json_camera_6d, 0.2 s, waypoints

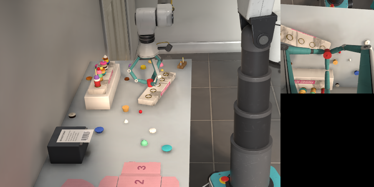R 41 -21 1852, 7 87 48, -55 44 -71, 20, tips 0 -16 167, 14 8 167, -14 8 167. Base. Camera 964, -8 -87 -49
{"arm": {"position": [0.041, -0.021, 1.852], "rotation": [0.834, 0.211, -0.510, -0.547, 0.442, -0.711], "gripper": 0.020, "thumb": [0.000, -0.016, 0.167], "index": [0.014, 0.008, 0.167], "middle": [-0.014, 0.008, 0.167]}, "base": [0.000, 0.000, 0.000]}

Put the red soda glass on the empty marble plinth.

{"arm": {"position": [0.029, -0.031, 1.875], "rotation": [0.838, 0.211, -0.503, -0.541, 0.449, -0.711], "gripper": 0.005, "thumb": [0.000, -0.012, 0.164], "index": [0.009, 0.005, 0.164], "middle": [-0.009, 0.005, 0.164]}, "base": [0.000, 0.000, 0.000]}
